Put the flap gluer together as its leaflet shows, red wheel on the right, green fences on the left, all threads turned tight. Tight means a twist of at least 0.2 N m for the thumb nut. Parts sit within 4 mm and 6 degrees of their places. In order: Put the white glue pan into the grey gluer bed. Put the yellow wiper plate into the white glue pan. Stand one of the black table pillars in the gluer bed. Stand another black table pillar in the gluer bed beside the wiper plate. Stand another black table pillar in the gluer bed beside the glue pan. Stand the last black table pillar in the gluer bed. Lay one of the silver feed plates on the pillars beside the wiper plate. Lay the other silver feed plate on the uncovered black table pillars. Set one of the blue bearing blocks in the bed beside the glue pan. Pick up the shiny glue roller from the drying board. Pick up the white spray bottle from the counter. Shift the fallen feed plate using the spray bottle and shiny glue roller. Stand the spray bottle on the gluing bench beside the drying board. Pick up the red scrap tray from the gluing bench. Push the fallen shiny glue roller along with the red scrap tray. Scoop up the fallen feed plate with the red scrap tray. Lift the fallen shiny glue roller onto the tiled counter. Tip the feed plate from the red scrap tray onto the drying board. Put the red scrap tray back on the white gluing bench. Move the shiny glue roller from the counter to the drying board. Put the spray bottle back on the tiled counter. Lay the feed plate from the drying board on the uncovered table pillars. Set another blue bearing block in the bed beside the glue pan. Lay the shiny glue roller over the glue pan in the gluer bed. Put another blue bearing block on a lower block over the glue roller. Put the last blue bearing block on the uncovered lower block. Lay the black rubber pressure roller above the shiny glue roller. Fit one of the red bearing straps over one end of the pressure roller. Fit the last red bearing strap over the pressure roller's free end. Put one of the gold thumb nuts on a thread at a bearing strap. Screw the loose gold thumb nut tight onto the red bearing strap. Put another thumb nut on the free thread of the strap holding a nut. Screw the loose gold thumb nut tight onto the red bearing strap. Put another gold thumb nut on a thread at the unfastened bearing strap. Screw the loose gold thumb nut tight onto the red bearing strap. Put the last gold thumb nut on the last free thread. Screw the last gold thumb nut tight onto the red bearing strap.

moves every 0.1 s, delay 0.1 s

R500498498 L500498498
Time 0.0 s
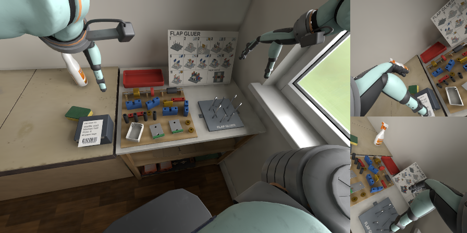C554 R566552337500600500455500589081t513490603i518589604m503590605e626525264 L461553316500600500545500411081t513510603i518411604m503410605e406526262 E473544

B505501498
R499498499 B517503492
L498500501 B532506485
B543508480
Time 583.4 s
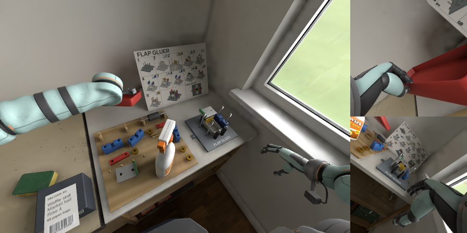C549 R599609296495598517472482595064t513501605i518578605m504577605e626547199 L440596349483597519566525429000t500458600i517463602m505452607e411554269 E478536

L499503502500496500500
L500506504500494500500
L500510507500491500500
L499513510500488500500
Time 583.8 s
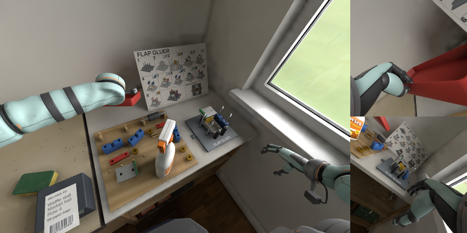C549 R599609296495598517472482595064t513501605i518578605m504577605e626547199 L440598351482597517570525433000t500458600i517463602m505452607e414555271 E478536

L499514511500487499500
L500515511500487499500
L499515510501487500500
L499515508501488500500
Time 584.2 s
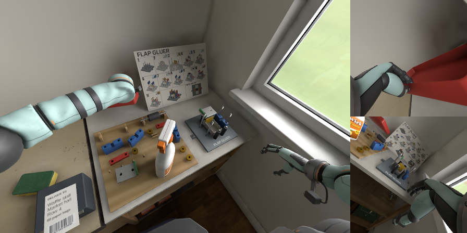C549 R599609296495598517472482595064t513501605i518578605m504577605e626547199 L439605356480597513582523447000t500458600i517463602m505452607e426559275 E478536

L500515505501492500500
L500514502501496500500
L500512499
L500510498
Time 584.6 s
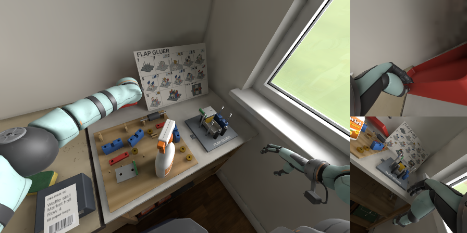C549 R599609296495598517472482595064t513501605i518578605m504577605e626547199 L439613359479597510588523458000t500458600i517463602m505452607e438562276 E478536

L500510497
L500509496
L500509497
L500509497
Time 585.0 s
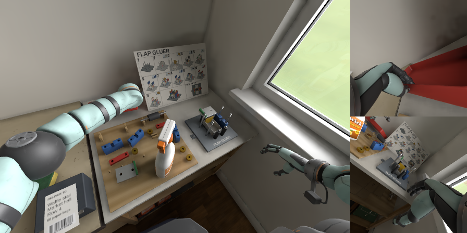C549 R599609296495598517472482595064t513501605i518578605m504577605e626547199 L439618358478597510588524458000t500459600i517462602m505452607e440565276 E478536

L500509496
L500509497
L500509497
L500509496
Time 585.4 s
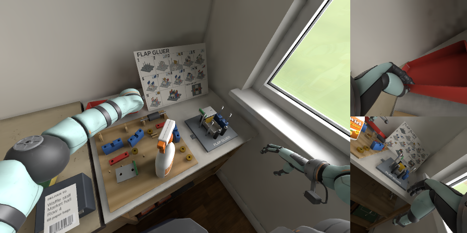C549 R599609296495598517472482595064t513501605i518578605m504577605e626548199 L440623358478597511588524458000t500459600i517462602m505452607e441567276 E478536

L500509496
L500509497
L500508497
L500505497
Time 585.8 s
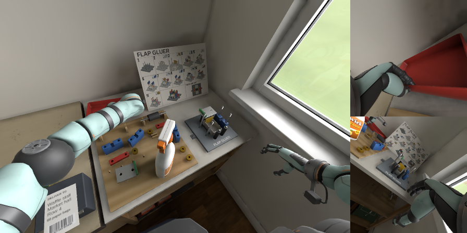C549 R599609296495598517472482595064t513501605i518578605m504577605e626548199 L440628357478597511588524458000t500460601i517462602m505452607e443570275 E478536

L500501498
hold
hold
L500500498
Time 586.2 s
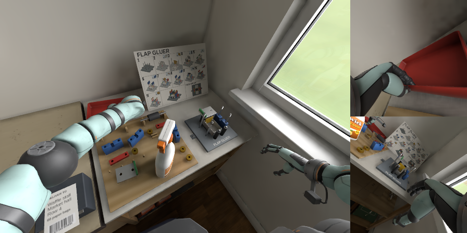C549 R599609296495598517472482595064t513501605i518578605m504577605e626548200 L440630357478597511588524458000t500460601i517462602m505452607e444571275 E478536

L500501498t510492498i500502500m499507497
Lt503497500i500501500m500503499
Lt500501500i500499500m500499500
L499501498t501502500
Lt501503501i500498500m500498500
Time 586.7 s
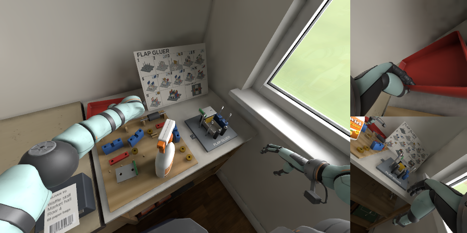C549 R599609296495598517472482595064t513501605i518578605m504577605e626548200 L440630357478597511588524458000t499461601i517462602m505450607e444571275 E478536

Lt501503500i500497500m500498499
Lt503508501i500492501m500495499
Lt508517502i500484502m500490498
Lt510520503i500479503m499486499
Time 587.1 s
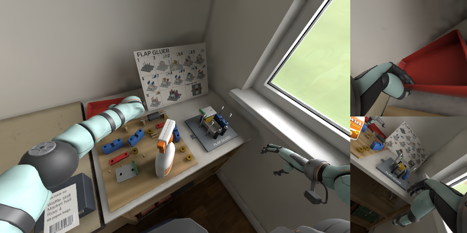C549 R599609296495598517472482595064t513501605i518578605m504577605e626547199 L440630357479597511588524458002t501466601i518456603m505447606e444571275 E478536

Lt509516502i500483502m499489499
Lt506510501m499495500
Li500495500
hold
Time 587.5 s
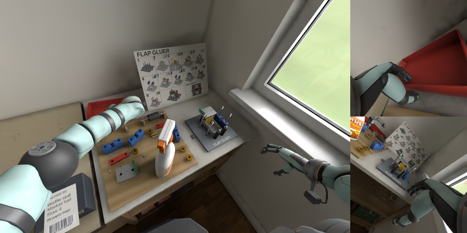C549 R599609296495598517472482595064t513501605i518578605m504577605e626548199 L440630357479597511588524458036t511484604i518437605m504435605e444571275 E478536

hold
hold
Lt501500500
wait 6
L499492498
L499486498e493491503
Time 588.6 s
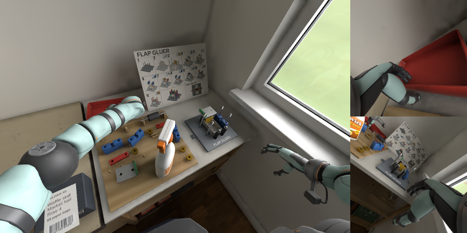C549 R599609296495598517472482595064t513501605i518578605m504577605e626547199 L440630357479597511588524458038t513486604i518435605m504435605e444571275 E478536

L500481498
L500479498
L499478498
L499478498
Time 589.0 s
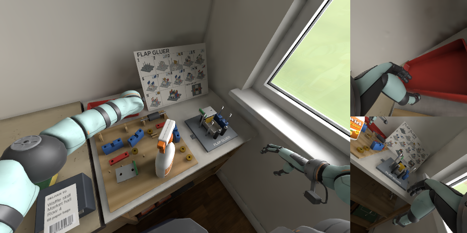C549 R599609296495598517472482595064t513501605i518578605m504577605e626548199 L440622356479597511588524458038t513486604i518435605m504435605e439567276 E478536

L499478498
L499479499
L499482499
L500485498
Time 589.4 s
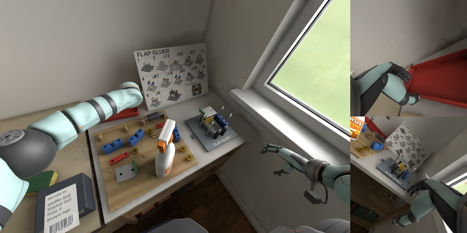C549 R599609296495598517472482595064t513501605i518578605m504577605e626548199 L440614357479597511588524458038t513486604i518435605m504435605e436563276 E478536

L500491498
hold
hold
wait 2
L497495495498499496500t500504500i500496500m500496500
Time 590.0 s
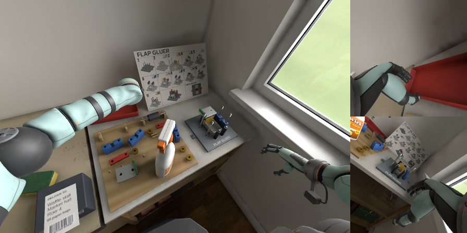C549 R599609296495598517472482595064t513501605i518578605m504577605e626548199 L440611356479597511588524458038t513486604i518435605m504435605e435562276 E478536

L494491490496497492500
L491488486494496488500
L489486483493495485500
L488485482493495484500e475491494
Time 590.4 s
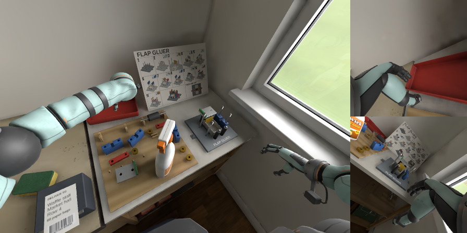C549 R599609296495598517472482595064t513501605i518578605m504577605e626547199 L438608353489599504591511461044t512489604i518432605m504432605e429560275 E478536

L488485481493495483500
L489485481493494483500
L489486482493494483500
L488486482494494483500
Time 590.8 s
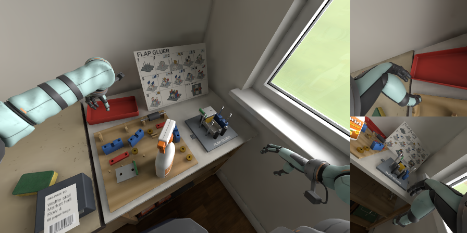C549 R599609296495598517472482595064t513501605i518578605m504577605e626547199 L434602345515599494594484469045t512490604i518432605m504432605e417557272 E478536

L488486481494494482500
L488486480495494483500
L488486480495493483500
L488487480495493483500
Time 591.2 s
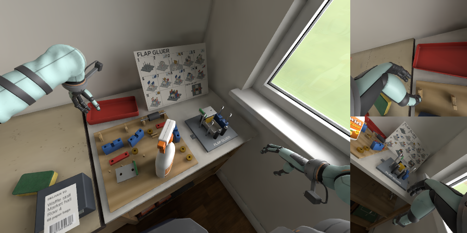C549 R599609296495598517472482595064t513501605i518578605m504577605e626547199 L430597337540591489588458479045t512490604i518432605m504432605e407555267 E478536

L489487480495492484500
L488487479495491484500
L488488478495491484500
L488488478496490484500
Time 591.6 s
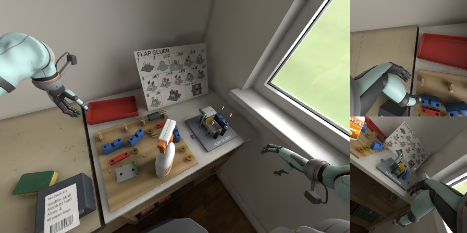C549 R599609296495598517472482595064t513501605i518578605m504577605e626547199 L426591328563577489577436493045t512490604i518432605m504432605e397553259 E478536

L488488478497490485500
L488488478497490485500
L488488478498490484500
L488489477498490485500
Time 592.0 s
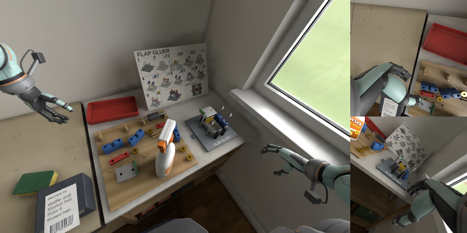C549 R599609296495598517472482594064t513501605i518578605m504577605e627547200 L422585319580560497560420507045t512490604i518432605m504432605e388552249 E478536

L488489476498489486500
L488490476499489486500
L489490476500488487500e485506467
L489491475500488488500
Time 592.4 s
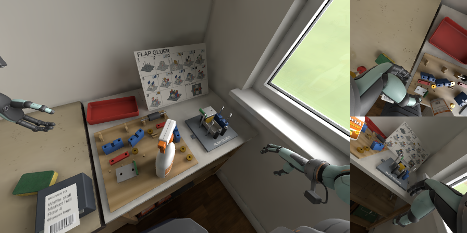C549 R599609296495598517472482594064t513501605i518578605m504577605e627547200 L417580310591541511539409517045t512490604i518432605m504432605e379553236 E478536

L488492475499487488500
L488491475499487489500
L489491474500487490500
L490492474501487490500
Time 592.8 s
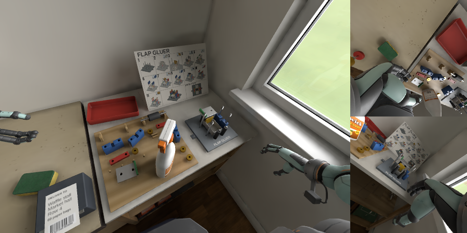C549 R599609296495598517472482594064t513501605i518578605m504577605e627547200 L412576300592525529518404524045t512490604i518432605m504432605e374554219 E478536

L489492473502487490500
L488492472502487491500
L488493471502486492500e503487452
L489494470503486493500e506497452
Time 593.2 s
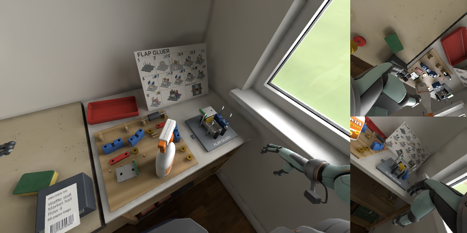C549 R599609296495598517472482594064t513501605i518578605m504577605e627548200 L406573289587511549499403523045t512490604i518432605m504432605e372548198 E478536

L489496470503486494500e508504454
L488497468502485495500e511514452
L486496464502484496500e515525451
L484496461503483497500e521530448
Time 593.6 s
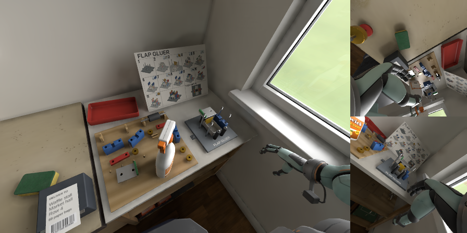C549 R599610297495598517472482594064t513501605i518578605m504577605e627549201 L401572277573501568485403517045t512490604i518432605m504432605e375550178 E478536

L482498458504483499500
L482500457504485501500
L483502458503487502500
L482503459502488503500
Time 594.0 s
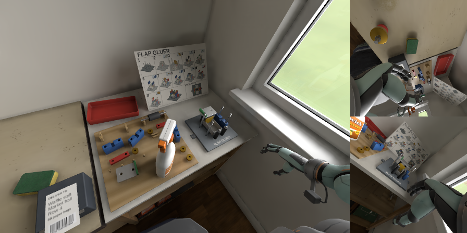C549 R599609297495598517472482594064t513501605i518578605m504577605e627547201 L393570260554496584481402507045t512490604i518432605m504432605e387561155 E478536

L482504459502489504500
L482506459502492505500
L482507459501494505500e530512478
L482508460500496506500e526510483
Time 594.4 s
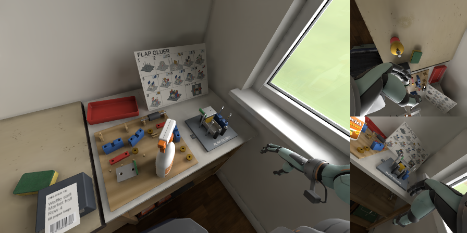C549 R599609297495598517472482594064t513501605i518578605m504577605e627547201 L384572242540496592487401501045t512490604i518432605m504432605e401567140 E478536

L482509461500498506500e522507487
L483514463500499506500
L485521467500500505500
L489528477500500503500
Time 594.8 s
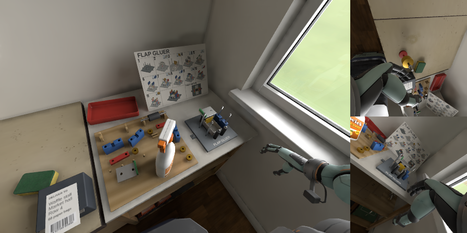C549 R599609297495598517472482594064t513501605i518578605m504577605e627548201 L376577225536499593496400500045t512490604i518432605m504432605e411570134 E478536

L494533488499500502500e512520501
L498534496499500501500e509523505
L500532499
L500530500
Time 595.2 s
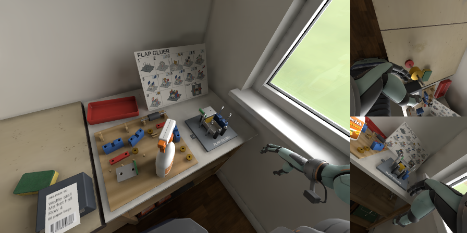C549 R599609297495598517472482594064t513501605i518578605m504577605e627547201 L372591218536500593500400500045t512490604i518432605m504432605e417578134 E478536

L501529500
L501529500e507518507
L500528500e506519509
L500523500
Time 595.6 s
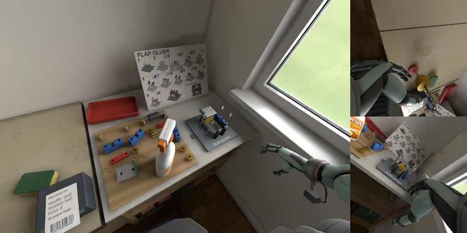C549 R599609297495598517472482594064t513501605i518578605m504577605e627547201 L373604218536500593499400500045t512490604i518432605m504432605e420586137 E478536

L501516500
L501508500
hold
hold
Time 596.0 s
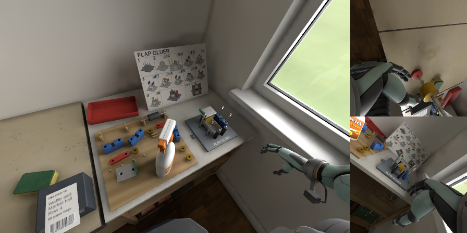C549 R599609297495598517472482594064t513501605i518578605m504577605e627547201 L373613218536500593499400500045t512490604i518432605m504432605e421590139 E478536

hold
hold
L500499500
L500499501
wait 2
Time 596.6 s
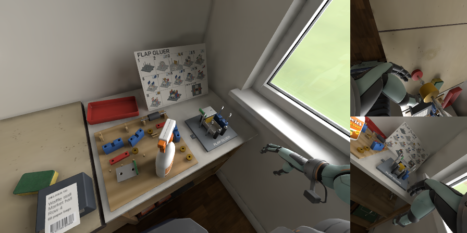C549 R599609297495598517472482594064t513501605i518578605m504577605e627547201 L373613218536500593500400500045t512490604i518432605m504432605e421590139 E478536

L501498504
L503499508
L504499511
L505499513
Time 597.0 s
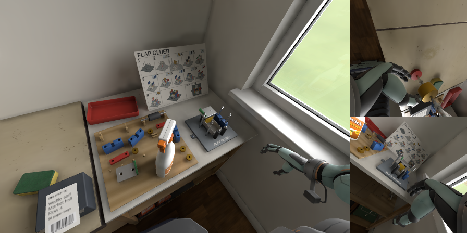C549 R599609297495598517472482594064t513501605i518578605m504577605e627547201 L373613220536500593500400500045t512490604i518432605m504432605e421591140 E478536

L505499514
L505498514e499507506
L505499513
L505499514
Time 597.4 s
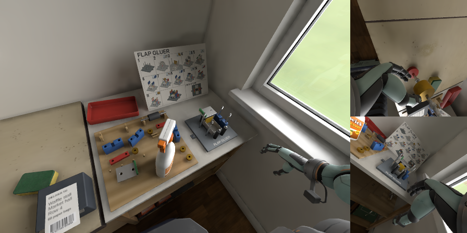C549 R599609297495598517472482594064t513501605i518578605m504577605e627547201 L375613226536500593500400501045t512490604i518432605m504432605e420593142 E478536

L505499514
L505499513
L504499511
L503499508
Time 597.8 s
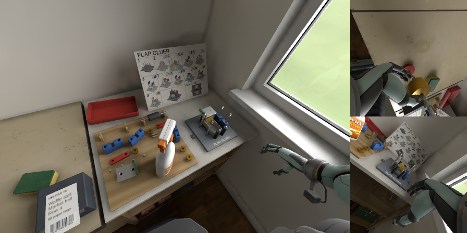C549 R599609297495598517472482594064t513501605i518578605m504577605e627547201 L377613233536500593500400501045t512490604i518432605m504432605e419595144 E478536

L502498504
hold
hold
Lt500496500i500503500m500503500
Lt500494500i500505500m500505500
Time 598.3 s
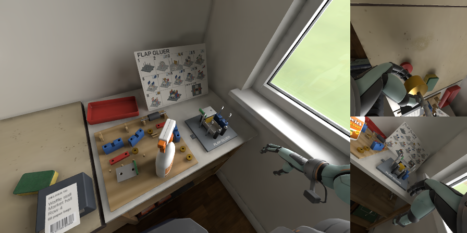C549 R599609297495598517472482594064t513501605i518578605m504577605e627547201 L378613235536500593500400501045t512490604i518432605m504432605e418595145 E478536

Lm500505500
Lt500496500i500505500m500505500
Lt500497500i500504500m500505500
Lt500497500i500504500m500505500
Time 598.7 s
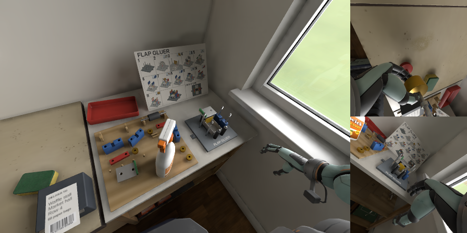C549 R599609297495598517472482594064t513501605i518578605m504577605e627547201 L378613235536500593500400501035t513484604i518437605m504437605e418595145 E478536

Lt500497500i500504500m499500500
Lt500497501i500499501m500499500
Lt500497500i500498500
Lt500496500
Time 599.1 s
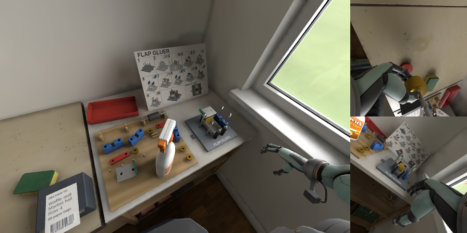C549 R599609297495598517472482594064t513501605i518578605m504577605e627547201 L378613235536500593499400501030t513481604i518439605m503438605e418595145 E478536

Lt500495500
hold
Lt500497499i500503499m500502499
Lt501488496i500509498m500506498
Lt502480493i500514497m500508498
Lt502478492i500514497m500509498
Lt502478492i499514497
hold
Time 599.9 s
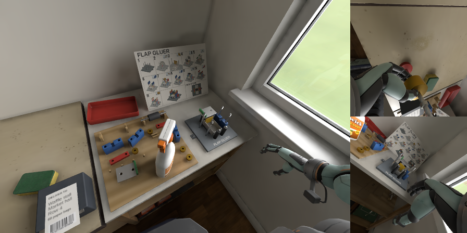C549 R599609297495598517472482594064t513501605i518578605m504577605e627547201 L378613235536500593500400501025t513477604i518440605m503439605e418595145 E478536

Lt502478492
hold
hold
L500495499
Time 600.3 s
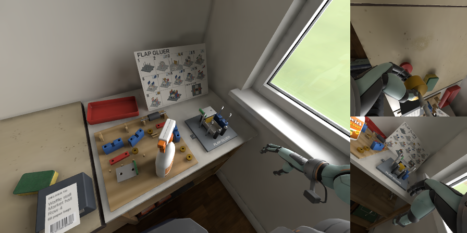C549 R599609297495598517472482594064t513501605i518578605m504577605e627547201 L378613235536500593500400501024t513477604i517440605m503439605e418595145 E478536

L500490499
L500484500e496495498
L501480500e495494498
L501478500
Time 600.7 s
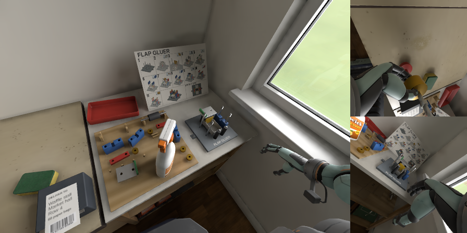C549 R599609297495598517472482594064t513501605i518578605m504577605e627547201 L378609235536501593499400501024t513476604i517439605m503439605e417594144 E478536

L501479500
L500484500
L500488500
L501492500
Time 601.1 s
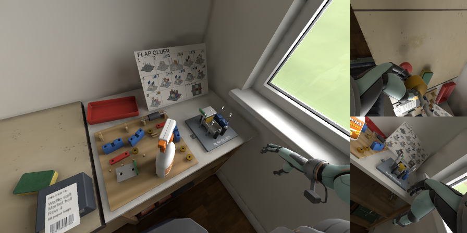C549 R599609297495598517472482594064t513501605i518578605m504577605e627547201 L378602235536501593500400501024t513476604i517439605m503439605e415589142 E478536

L501496499
hold
hold
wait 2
L501493500
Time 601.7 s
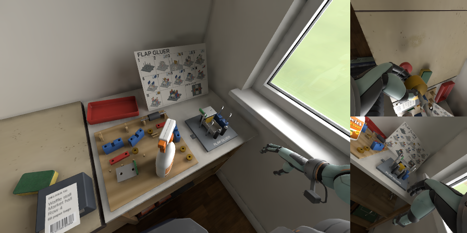C549 R599609297495598517472482594064t513501605i518578605m504577605e627547201 L378600235536501593500400501024t513476604i517439605m503439605e414588142 E478536

L501488500
L500482500t502479493i500515496m500509497e495493499
L500476500e493490498
L501470500e491486497
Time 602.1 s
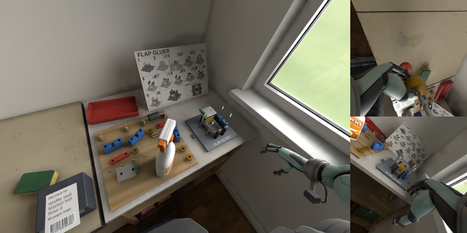C549 R599609297495598517472482594064t513501605i518578605m504577605e627548201 L378596235536501593500400501024t513476604i517439605m503439605e413587141 E478536

L502467501501501501500
L504471505502504503500
L506478509504506504500
L507485511505507505500
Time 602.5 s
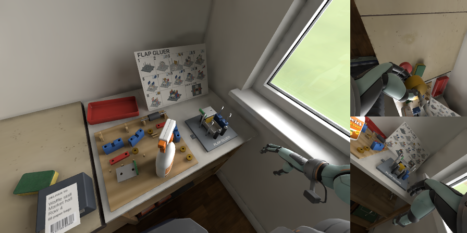C549 R599609297495598517472482594064t513501605i518578605m504577605e627548201 L379584236538501592502400500024t513476604i517439605m503439605e408580140 E478536

L507491512505508505500
L507494512505508505500
L507495511506507505500e495512512
L508496511506507505500
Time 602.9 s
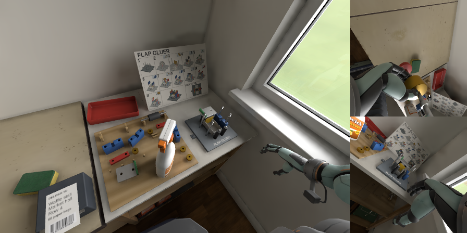C549 R599609297495598517472482594064t513501605i518578605m504577605e627547201 L382580241549498587509401493024t513476604i517439605m503439605e405581144 E478536

L508496511506508504500
L507495511507508504500
L507495512507507503500
L508496512506507503500
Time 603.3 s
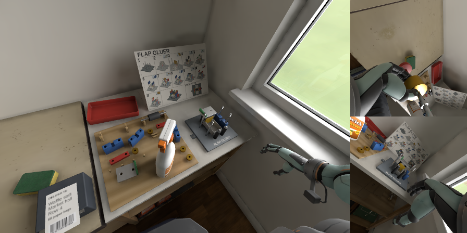C549 R599609297495598517472482594064t513501605i518578605m504577605e627547201 L386579246559494581514403482024t513476604i517439605m503439605e402586149 E478536

L507496511506508504500
L507495511506508504500
L507495511505507505500e494508514
L507496510504507505500
